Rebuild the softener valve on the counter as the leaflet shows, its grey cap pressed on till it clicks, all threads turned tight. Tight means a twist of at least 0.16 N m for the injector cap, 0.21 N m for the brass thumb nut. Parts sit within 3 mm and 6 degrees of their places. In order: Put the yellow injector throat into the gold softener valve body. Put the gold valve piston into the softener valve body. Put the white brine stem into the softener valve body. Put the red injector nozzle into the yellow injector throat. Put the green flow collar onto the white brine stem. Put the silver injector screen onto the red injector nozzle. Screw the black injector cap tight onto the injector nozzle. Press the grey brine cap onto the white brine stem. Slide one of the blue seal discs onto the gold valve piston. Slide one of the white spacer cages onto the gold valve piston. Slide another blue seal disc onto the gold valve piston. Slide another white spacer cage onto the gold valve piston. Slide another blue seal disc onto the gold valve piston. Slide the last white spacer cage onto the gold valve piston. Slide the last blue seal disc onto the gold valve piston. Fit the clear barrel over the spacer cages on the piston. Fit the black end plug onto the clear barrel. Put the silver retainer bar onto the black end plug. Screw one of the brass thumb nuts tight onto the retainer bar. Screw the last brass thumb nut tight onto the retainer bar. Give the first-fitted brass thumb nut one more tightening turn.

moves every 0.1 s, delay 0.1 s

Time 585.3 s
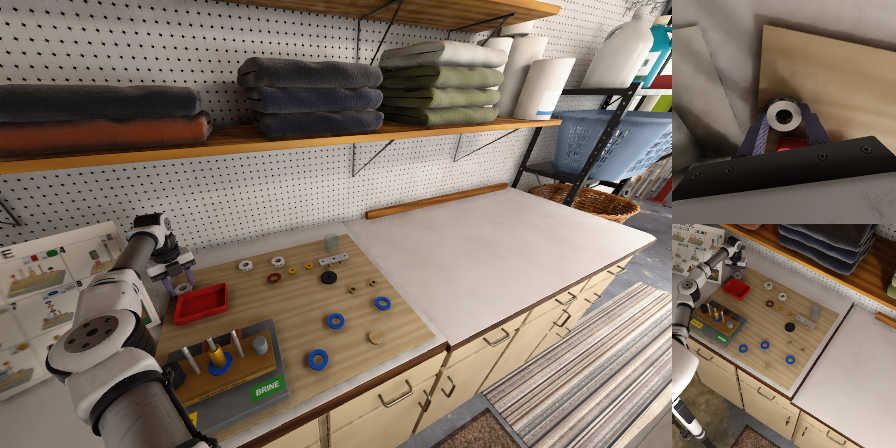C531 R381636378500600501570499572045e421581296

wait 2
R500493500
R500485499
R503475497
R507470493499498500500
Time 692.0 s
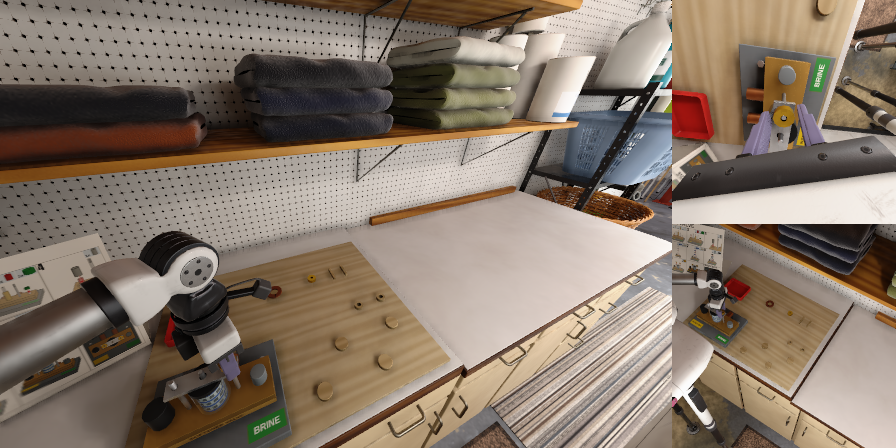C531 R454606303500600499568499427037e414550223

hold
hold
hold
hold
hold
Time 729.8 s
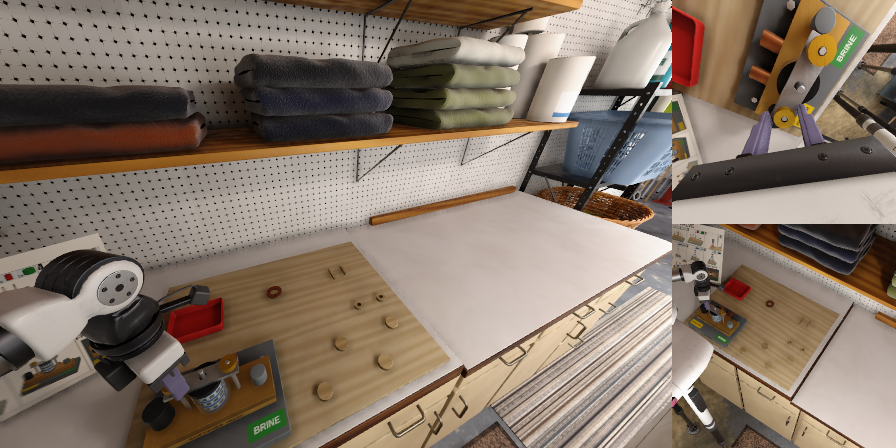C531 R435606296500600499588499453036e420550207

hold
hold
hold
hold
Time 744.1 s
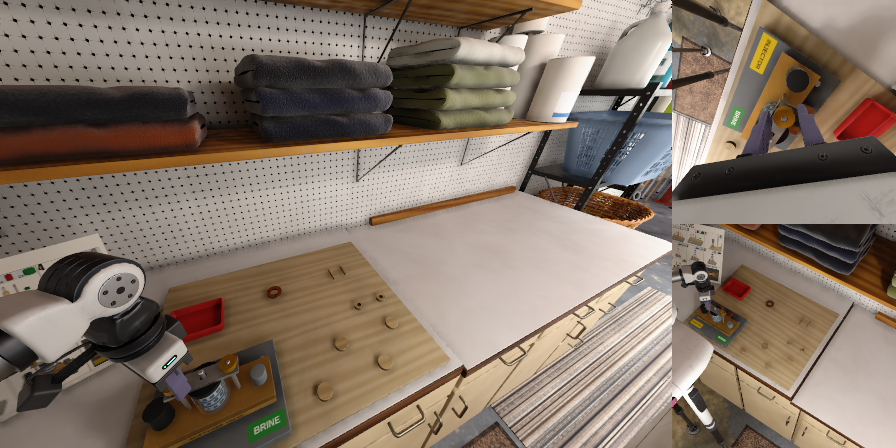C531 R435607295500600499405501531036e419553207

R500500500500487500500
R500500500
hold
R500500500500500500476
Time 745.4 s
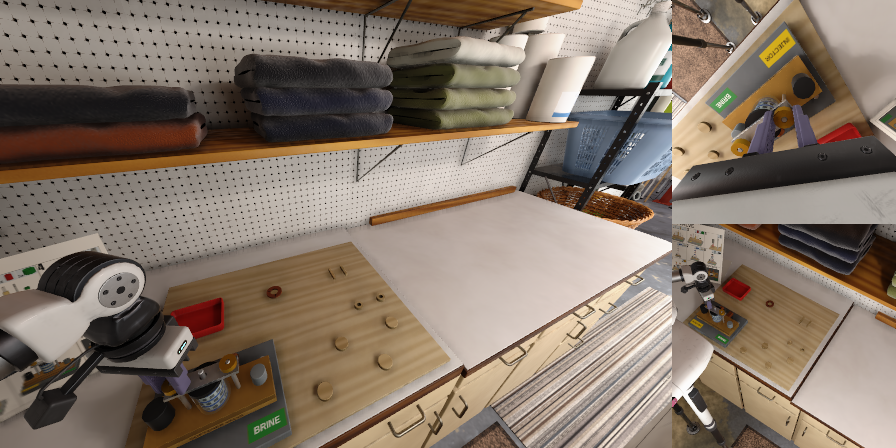C531 R435607295500600499401500511026e418554207

R501500501500545499500
R501500501500545499500
R501500501500544499500e496509502
R501500500500541499500e499502500
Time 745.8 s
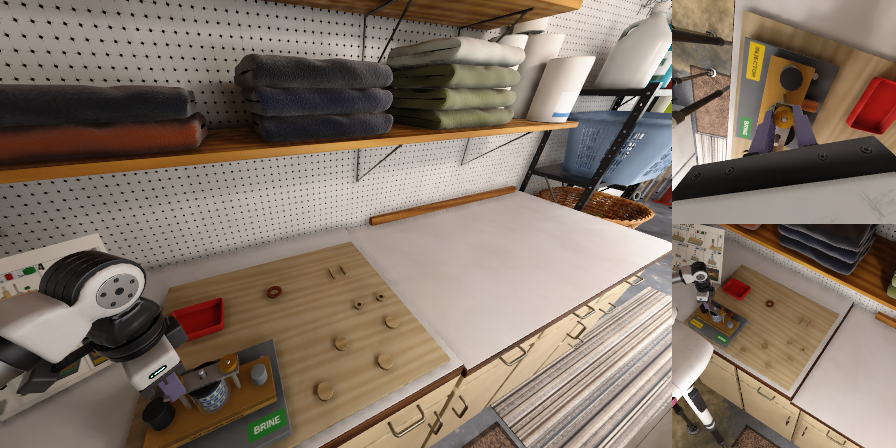C531 R435607295500600499427501568025e414564209

R501500500500537499500e502495499
R501501500500535499500e501499500
R501501500500534499500
R501501500500534499500e500500500
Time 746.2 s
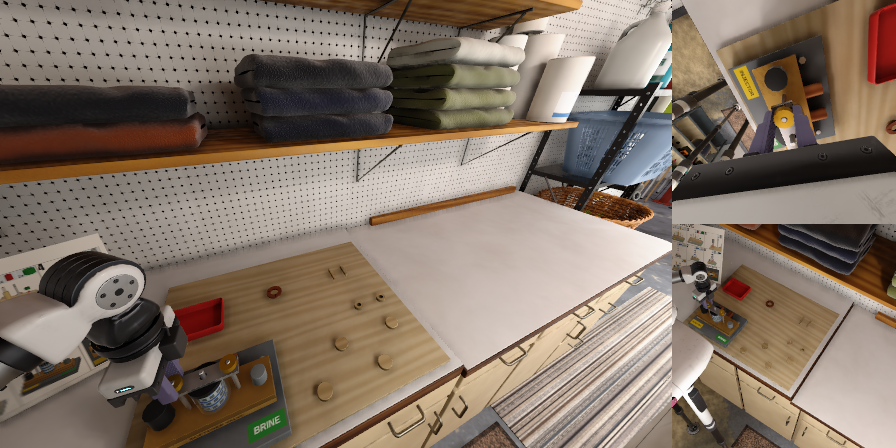C531 R435607295500600499475501597025e414563209

R501501500500534499500
R501501500500534500500e500500500
R501501500500534500500e502495499
R501501500500534500500
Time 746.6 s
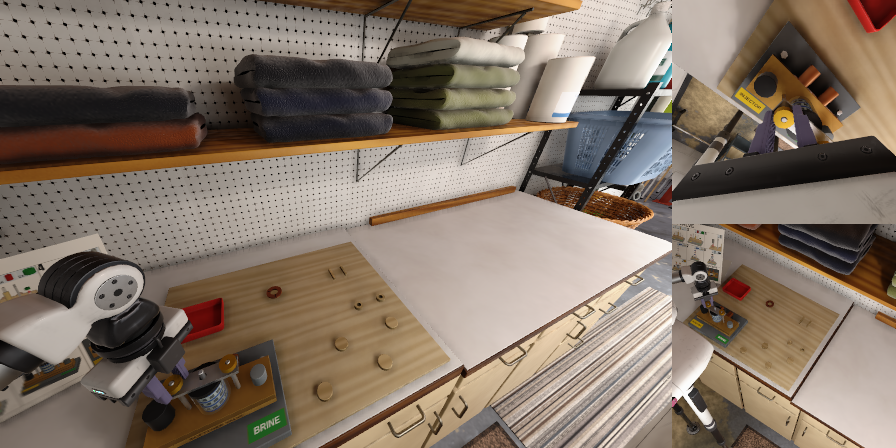C531 R435607295500600499525501597025e414564209

R501501500500534500500e499503501
R501501500500535500500e501498500
R501501500500534500500
R500500500500490500500e500500500
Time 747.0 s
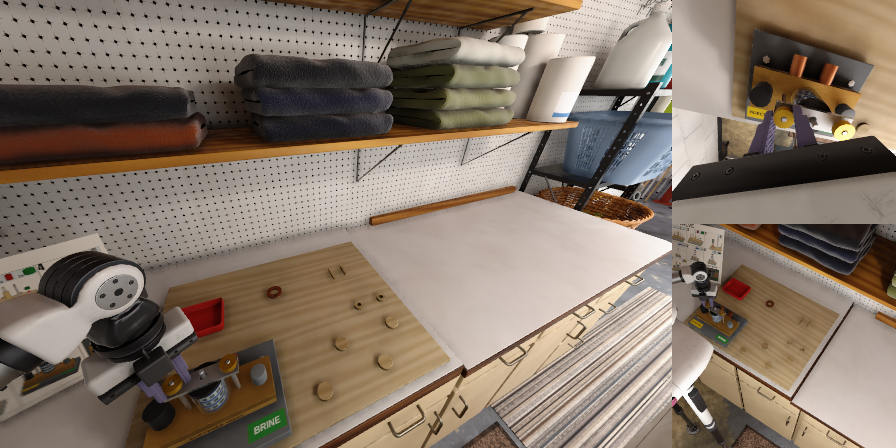C531 R435607295500600499569501573026e414563209

hold
hold
hold
hold
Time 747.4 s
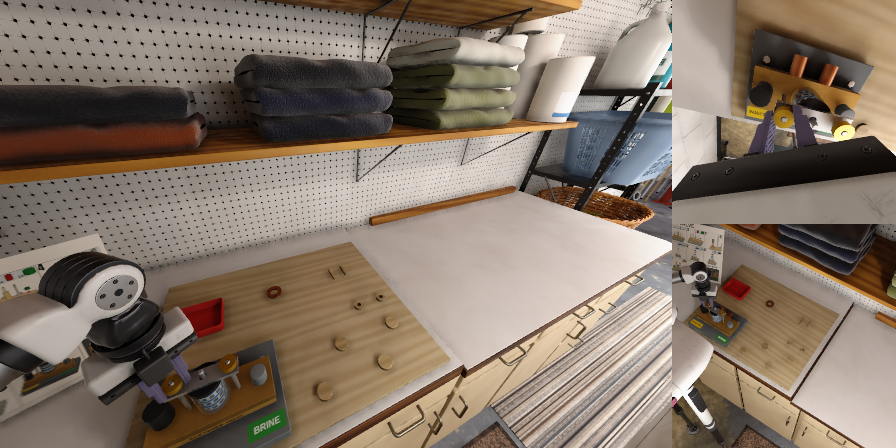C531 R435607295500600499563501578025e414564209

R500500500500504500500
R500500500500509500500
R500500500500509500500
hold
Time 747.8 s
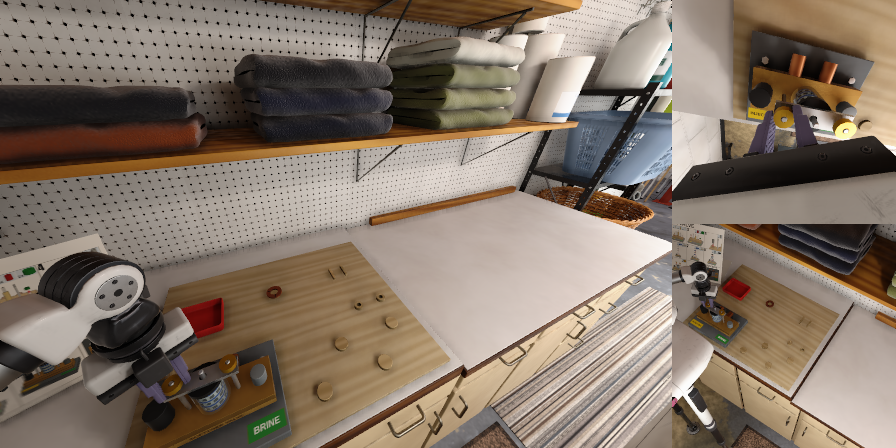C531 R435607295500600499568501574025e414564209

hold
R500500500500502500511
hold
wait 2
R500500500500501500500
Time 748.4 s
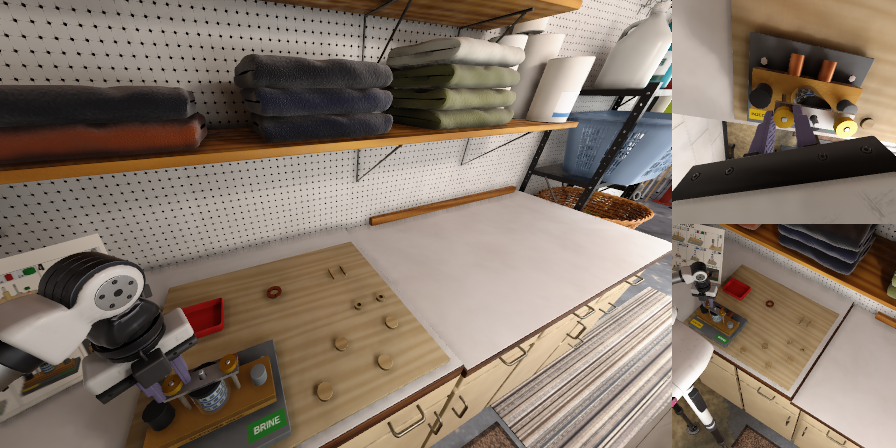C531 R435607295500600499569501572036e413565209

hold
hold
hold
R500493500
R501485500500497500500
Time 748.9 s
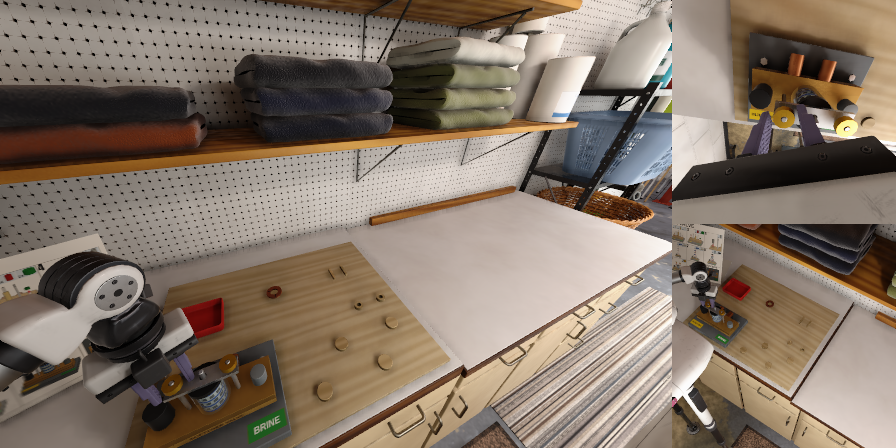C531 R435606295500600499570501572036e414565209

R503481501500485500500
R506481503500472500500
R508486504500463500500
R509492504500458500500e513469499
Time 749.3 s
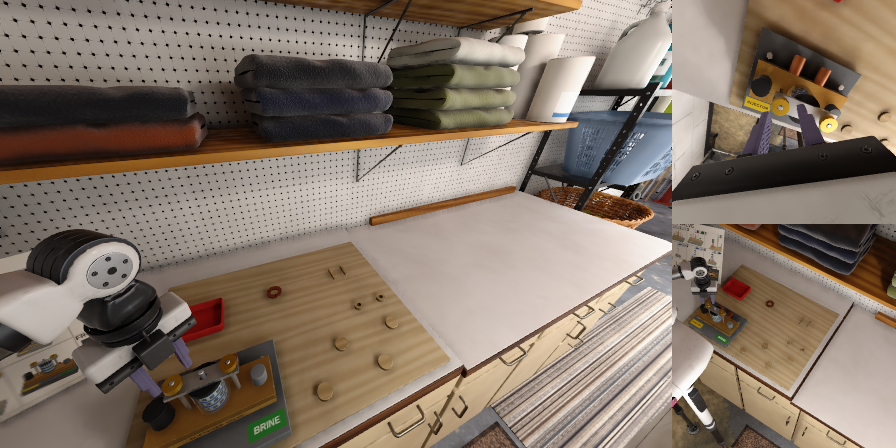C531 R437599296500600499546501589036e415558210

R510497504500456500500e508480502
R511498504500455499500e499496506
R510498505500455499500e498498507
R510499505500455500500e498497508
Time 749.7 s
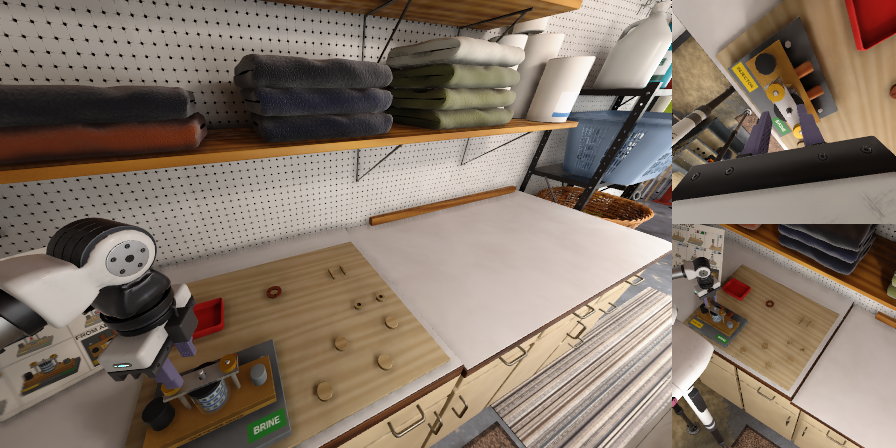C531 R442597298500600499474501597036e418549212

R511500504500455500500e495503509
R511500504500455500500e496501507
R510500504500455500500e498498508
R510500505500455500500e495502509
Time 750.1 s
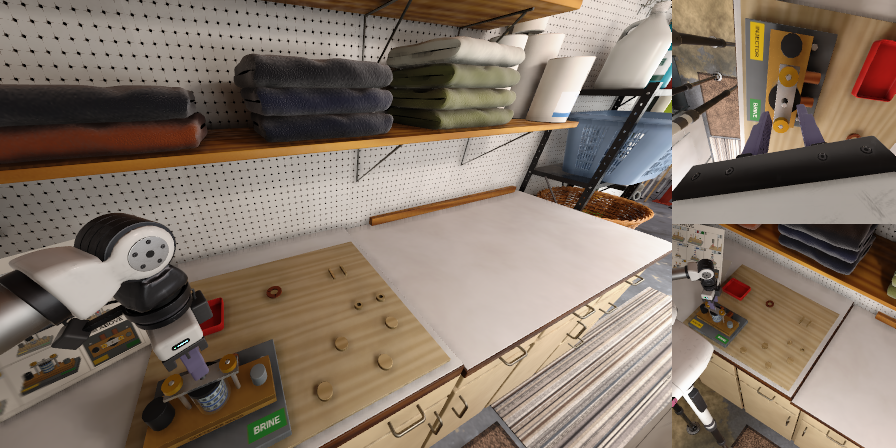C531 R446597300500600498419501559036e417549216

R510501505500455500500e493506511
R510502505500455500500e497500508
R509503504500459500500e498500507
R509503503500463500500e496503508
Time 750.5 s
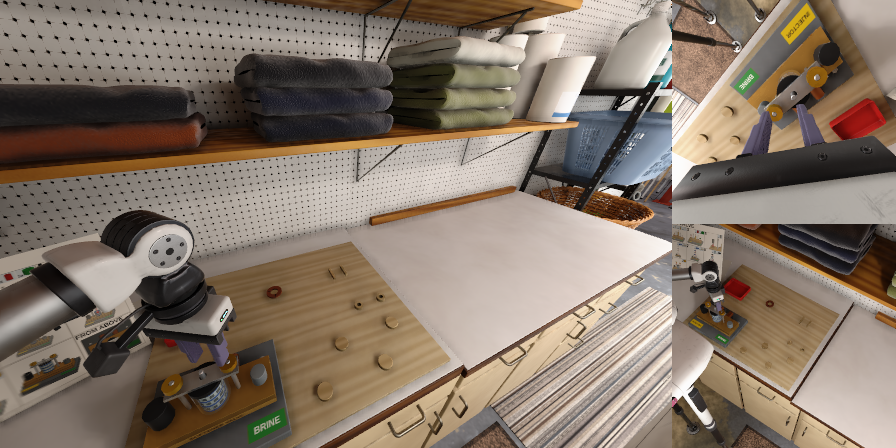C531 R450598302500600499400500505036e415550219

R508504503500465500500e497501507
R507506503500466500500e497502507
R506511503500471500500e496506507
R505514502500478500500e498503504
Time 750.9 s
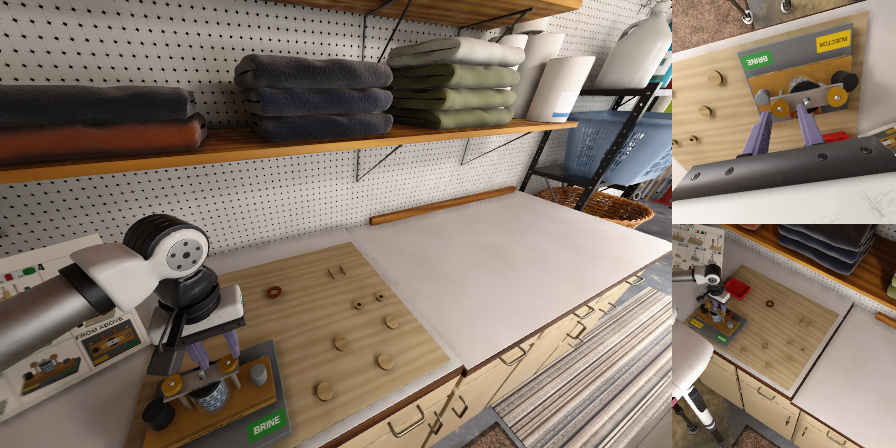C531 R453600303500600499411499455036e414550222

R503515501500488500500
R502513500
R501508500
hold
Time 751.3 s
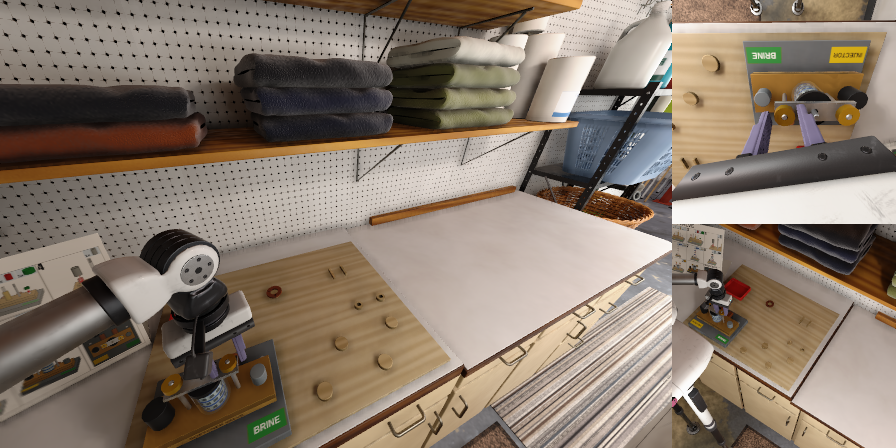C531 R455606303500600499419499442036e413551223

hold
hold
R500500500500500500476
hold
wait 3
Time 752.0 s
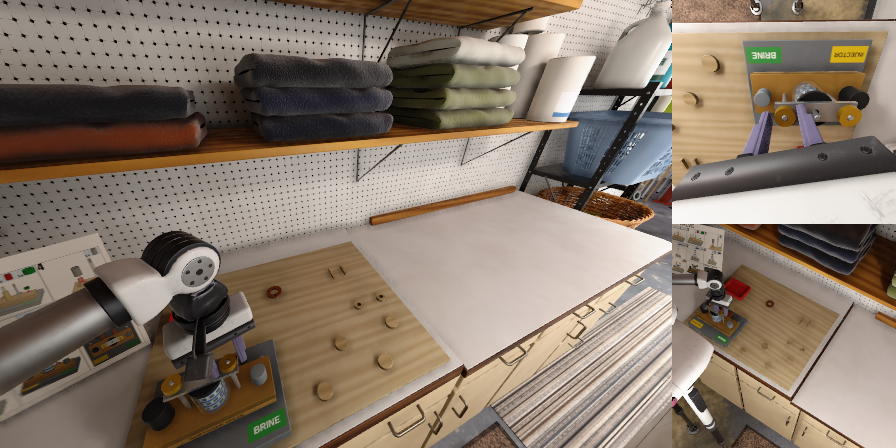C531 R455606303500600498419499442028e413552223

hold
R500500501500503500500
R500500501500507500500
R500500501500516500500
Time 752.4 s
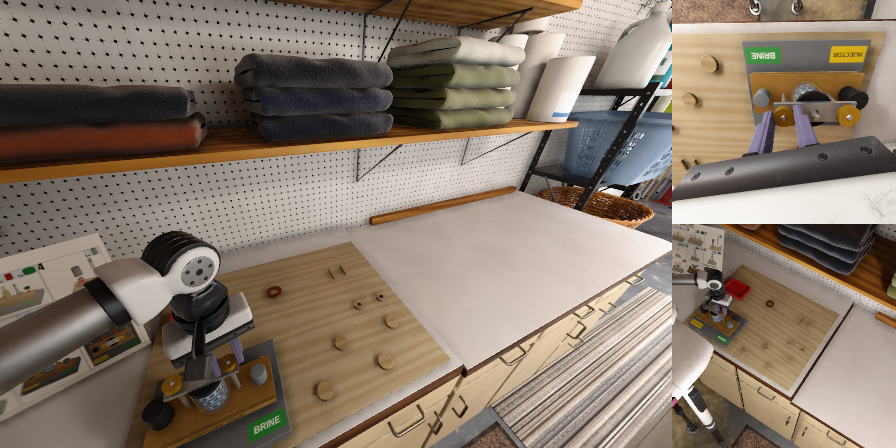C531 R454606303500600498417499444027e413552224

R500500501500526500500
R501500501501532499500
R501500501501534499500
R501500501500535499500
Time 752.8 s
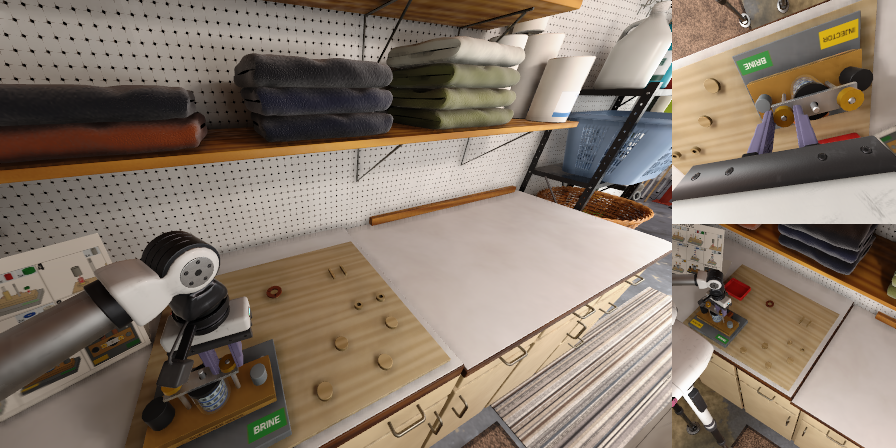C531 R454606303500600498404499473027e411557225

R501500501500535499500
R501500501500535499500e498505503
R501500501501536499500
R501500501501531499500e498507501
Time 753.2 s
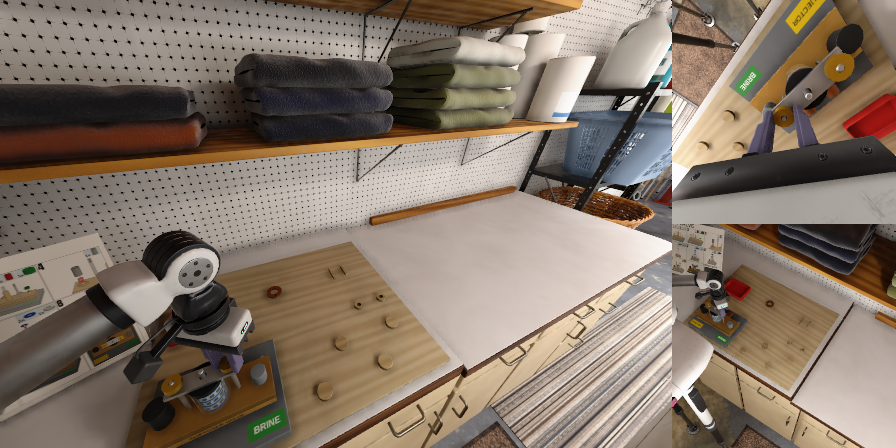C531 R454606303500600498405500530027e408564228

R501500501500521499500e500499499
R501500501500514500500e502492497
R501500501500513500500e501495498
R500500500500499500500e500500500
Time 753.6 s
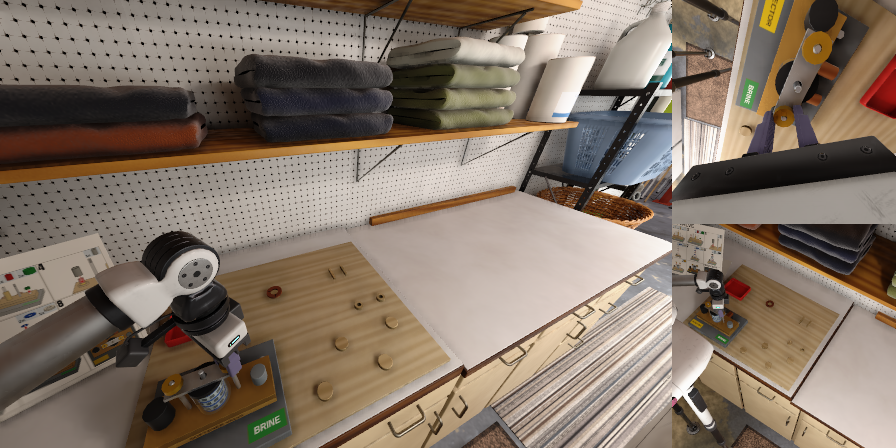C531 R454606303500600499416501554027e408563227

hold
hold
R500500500500500500500
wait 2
R500500500500504500500
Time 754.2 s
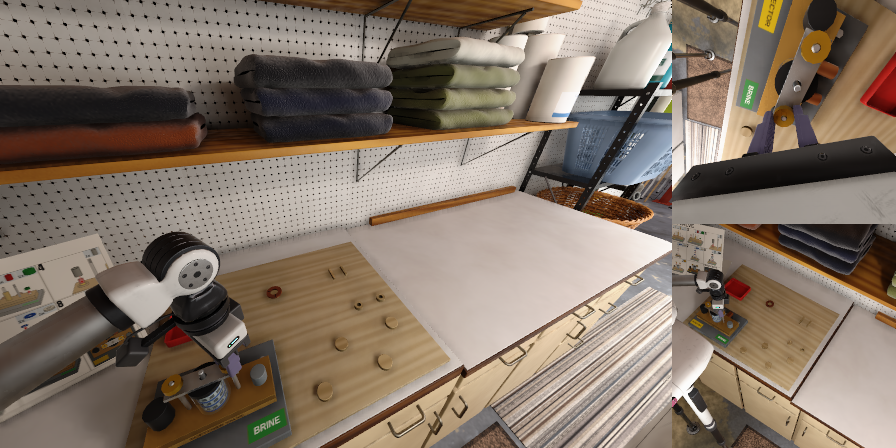C531 R454607303500600498416501554027e408563227

R500500500500510500500
R500500500500510500500
hold
hold
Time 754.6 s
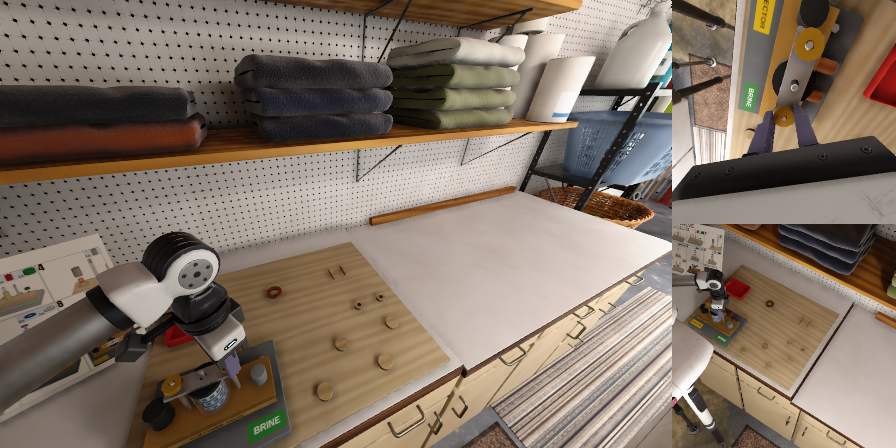C531 R454607303500600499421501561027e408565228

R500500500500508500500e502495498
R500500500500515500500e503491496
R500500500500511500500
hold
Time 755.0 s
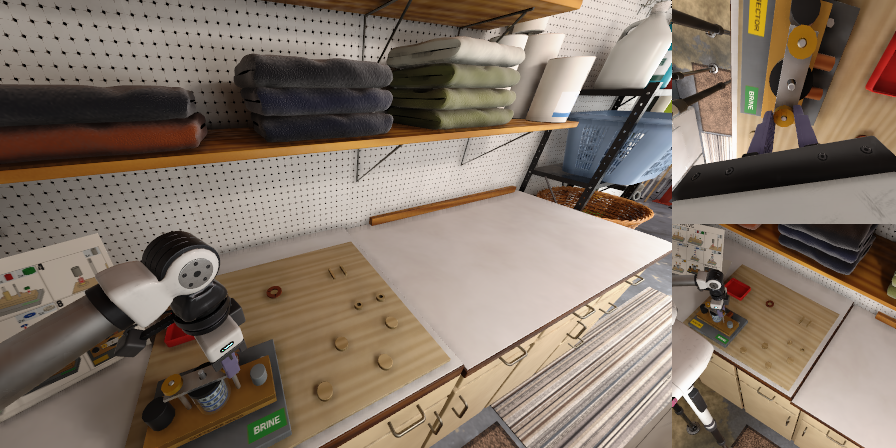C531 R454606303500600499429501571027e409562227

hold
R500500500500506500500
R500500500500510500500
hold
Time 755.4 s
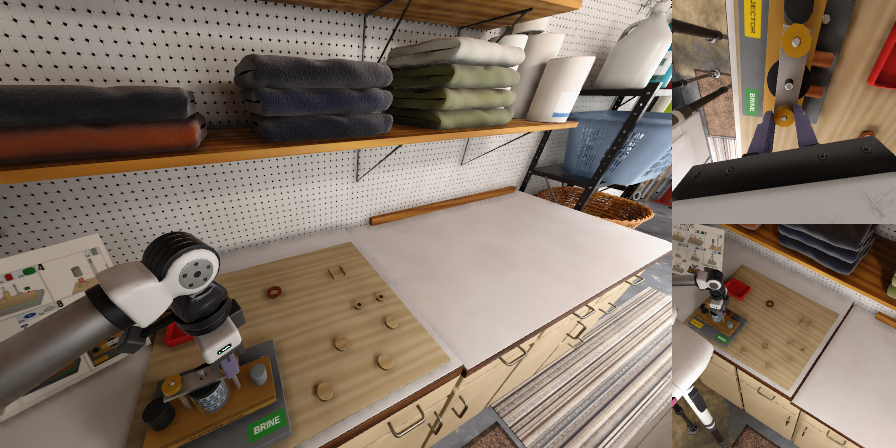C531 R454606303500600499432501573027e409563227

R500500500500503500500
hold
hold
R500500500500501500510
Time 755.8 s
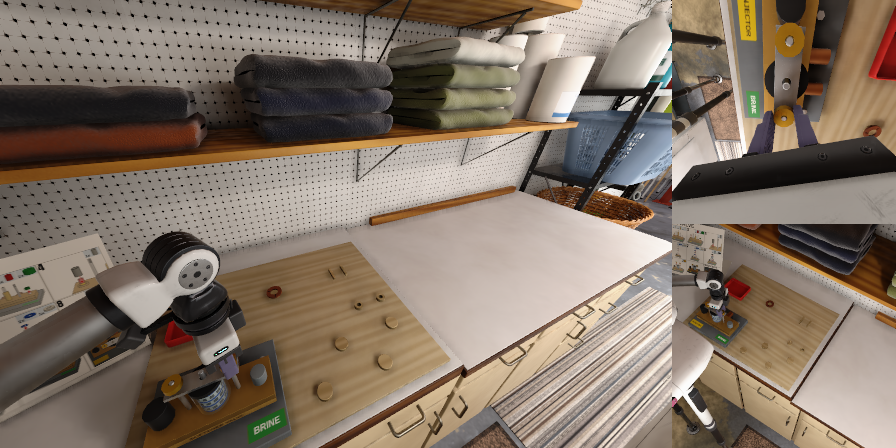C531 R454606303500600499436501577027e408564228

R500500500500501500509
hold
hold
hold
hold
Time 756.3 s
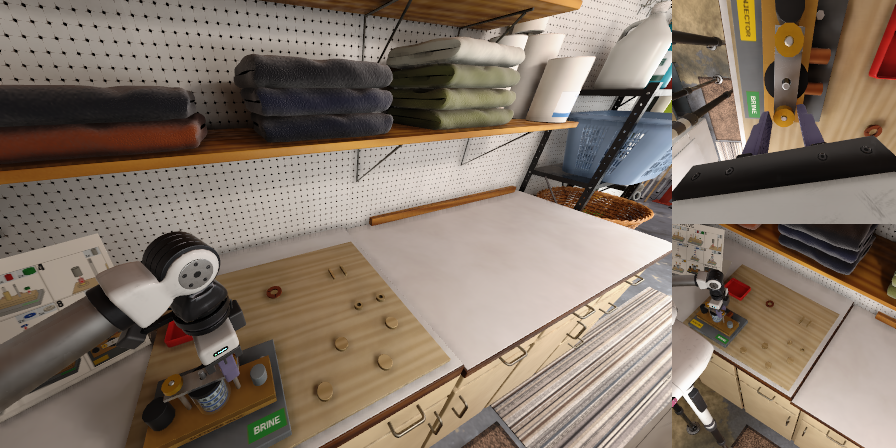C531 R454606303500600499437501578036e408564228

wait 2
R500493500
R501484499500500500524
R504473492
R507464484
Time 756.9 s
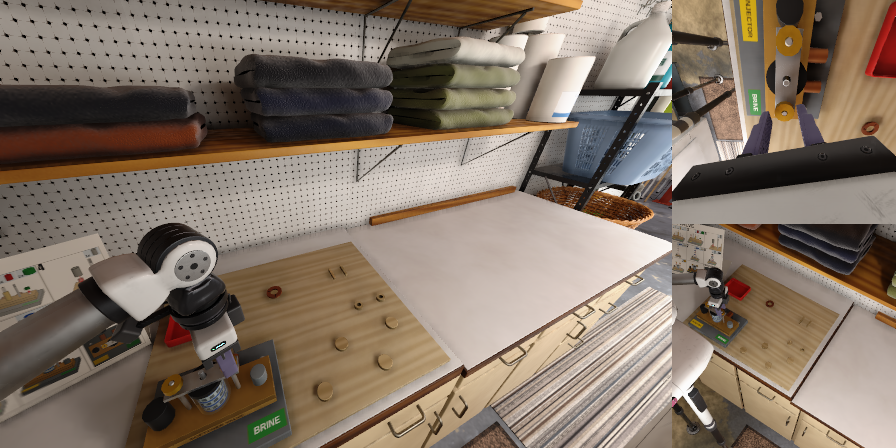C531 R455602303500600499437501578036e409562228

R510462475
R512466471
R510475476e508490483
R506485485e505494489
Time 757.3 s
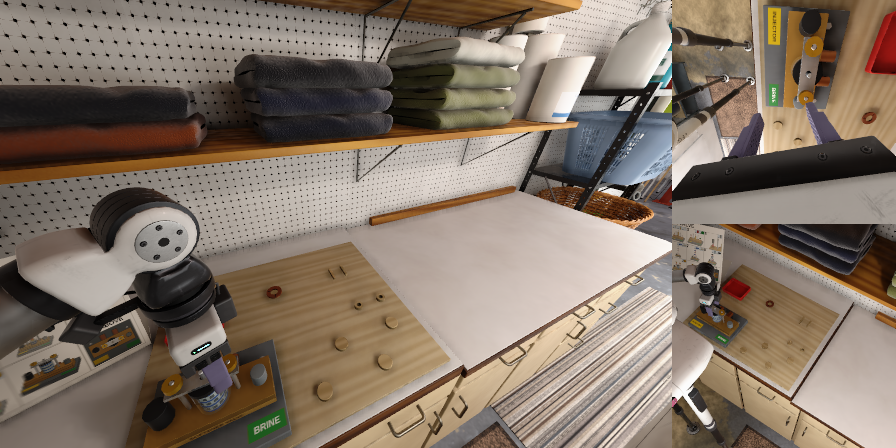C531 R459585292499600499437500578060e413555220

R503494493e502498495
R501498498e500500499
Re500499499
hold
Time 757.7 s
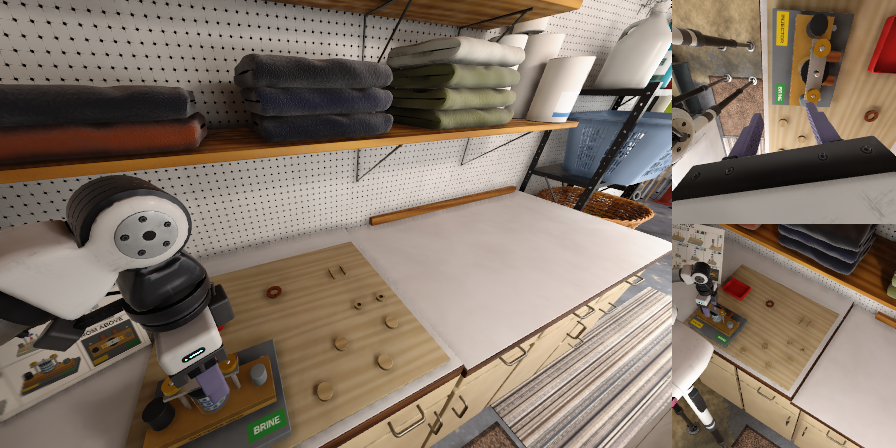C531 R460584290499600499437501578060e413555219

hold
hold
hold
hold
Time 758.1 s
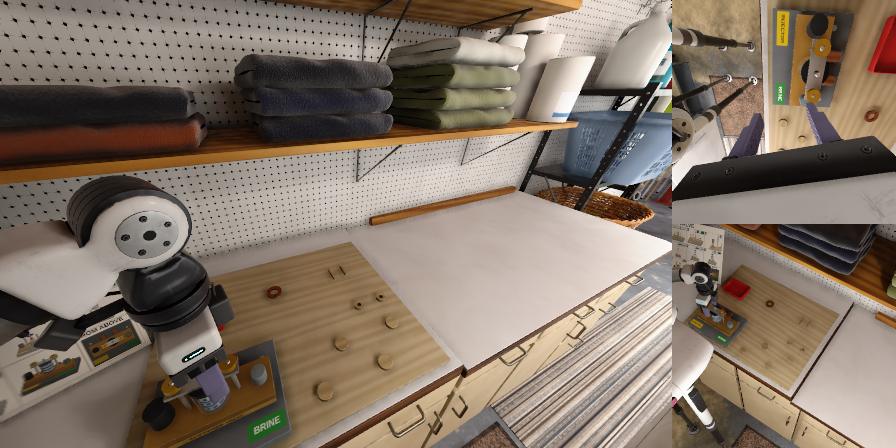C531 R460584290500600499437501578060e413555218

hold
hold
hold
hold
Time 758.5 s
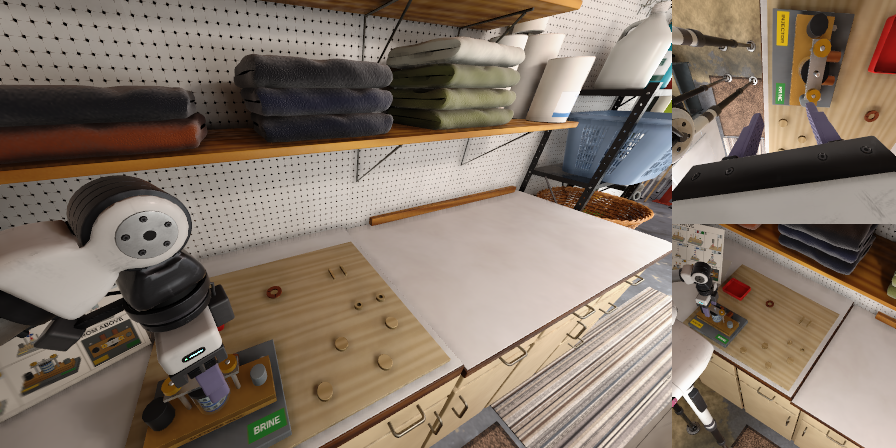C531 R460584290500600499437501578060e413555218

done
